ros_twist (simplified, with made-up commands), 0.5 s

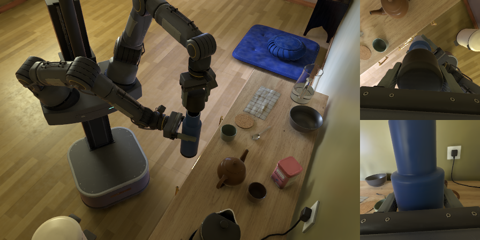R 543 298 181, 71 71 0, 71 -71 0, 72. L 531 285 350, 0 0 -100, -12 -99 0, 72. Camera 1129 -126 1062, -57 34 -75, 46 89 5

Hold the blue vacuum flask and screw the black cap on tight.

right_twist: {linear: {x: 0.000, y: 0.000, z: 0.000}, angular: {x: 0.00, y: 0.00, z: 0.00}}
right_gripper: {position: 0.062}
left_twist: {linear: {x: -0.002, y: -0.002, z: -0.064}, angular: {x: 0.00, y: 0.00, z: 0.00}}
left_gripper: {position: 0.062}
